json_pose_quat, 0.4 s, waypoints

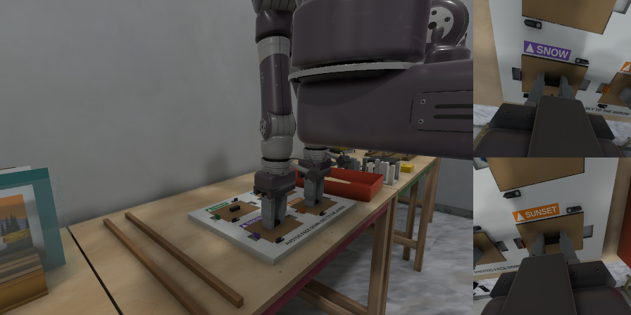R 282 -145 29, 1 -1 -100, -1 -100 1, 31. L 283 37 31, 5 0 -100, 0 -100 0, 31. Base. Camera -60 475 300, 71 -67 -20, -69 -72 -3
{"right": {"position": [0.282, -0.145, 0.029], "rotation": [0.005, 1.000, -0.004, 0.007], "gripper": 0.031}, "left": {"position": [0.283, 0.037, 0.031], "rotation": [0.001, 1.000, 0.000, 0.023], "gripper": 0.031}, "base": [0.000, 0.000, 0.000]}

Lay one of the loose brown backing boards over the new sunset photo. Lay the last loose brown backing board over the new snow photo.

{"right": {"position": [0.284, -0.147, 0.027], "rotation": [0.001, 1.000, -0.004, -0.001], "gripper": 0.023}, "left": {"position": [0.284, 0.036, 0.029], "rotation": [-0.002, 1.000, 0.000, 0.001], "gripper": 0.023}}
